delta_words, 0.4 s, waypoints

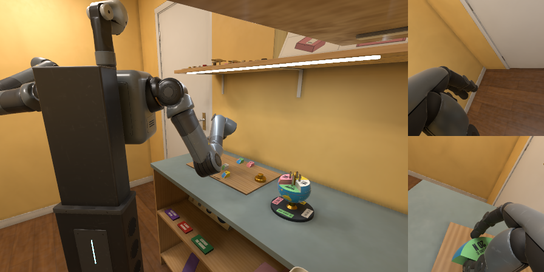R 10 392 1116, -28 96 -6, -47 -8 88, 70, tips 17 31 124, 27 82 125, 6 153 101, -16 85 121. L -756 98 1134, 1 100 0, -6 0 -100, 96, tips 17 13 122, 29 -106 123, 6 -107 125, -18 -107 121. Base. Camera 495, 0 25 97, 100 1 0

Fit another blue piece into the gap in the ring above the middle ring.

R up 121 tipaway 0 close 15t501509497i499491499m500500500r500498500 B500500500
